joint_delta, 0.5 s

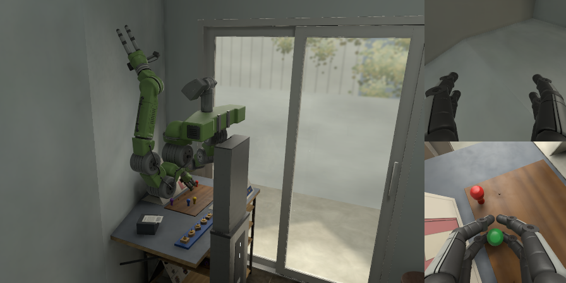R joints 33 29 18 28 -11 -85 -155, 460 -605 43, -21 -52 -83, -92 38 0, 2, tips 18 -8 147, 18 10 147, -18 14 148, -18 -14 149. L joints 85 47 86 63 -99 51 -135, 263 285 1102, 66 -31 68, 26 -76 -60, 126, tips 18 74 147, 18 -74 147, -18 -74 147, -18 74 147. Torso joints 816. Base. Camera -709 1454 1099, 42 -86 -28, -90 -44 2

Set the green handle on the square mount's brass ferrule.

R490425590553550408522499t500500501i500499500m500492497r500507498 L502500499500502499500500i500500500m500500500r500500500 B500500500
